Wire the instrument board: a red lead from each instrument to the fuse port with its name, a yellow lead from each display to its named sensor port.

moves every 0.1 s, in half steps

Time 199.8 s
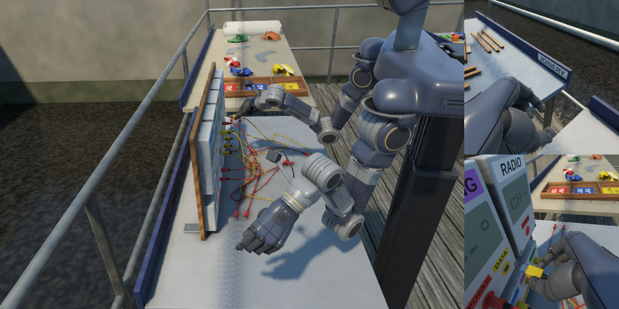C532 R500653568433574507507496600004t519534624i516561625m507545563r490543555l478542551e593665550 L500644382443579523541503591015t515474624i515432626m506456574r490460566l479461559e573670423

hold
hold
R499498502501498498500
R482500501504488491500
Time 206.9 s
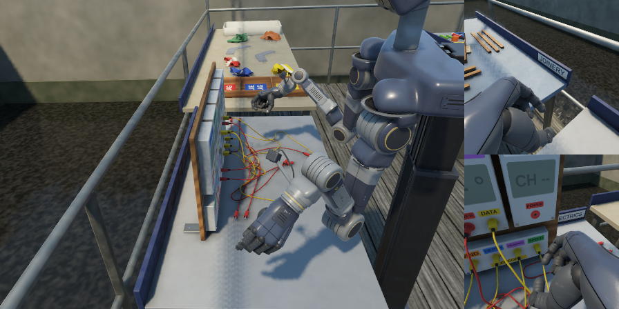C532 R524658585461579453419495558010t517529606i518564607m506544574r490540566l479539559e613666554 L501644382443579523541503591015t515474624i515432626m506456574r490460566l479461559e573670423

R533524503503464499500t500499500r500499500
R535524500503464499500i499503501m500500501r501500500
R538524497501466498500
R540524493501464498500
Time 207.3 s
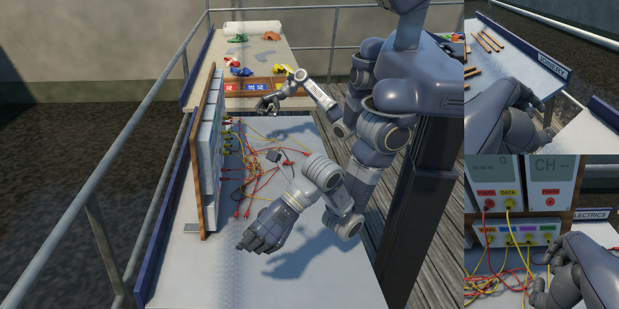C532 R532664585476580446406495535011t517528606i517566608m506544574r490540566l479539560e615665558 L501644382443579523541503591015t515474624i515432626m506456574r490460566l479461559e573670423

R544526488503464499500
R548526486503464499500
R548528486503464499500e513494510
R547528487503464499500
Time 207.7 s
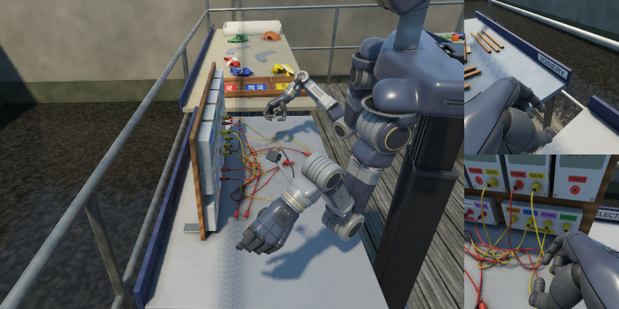C532 R543670582491581443400495508011t517528606i517566608m506544574r491540566l479539560e617664559 L501644382443579523541503591015t515474624i515432626m506456574r490460566l479461559e573670423

R546526489503464499500
R546526489503464499500
R543526490503466499500e513490514
R541526491501466498500e521486522
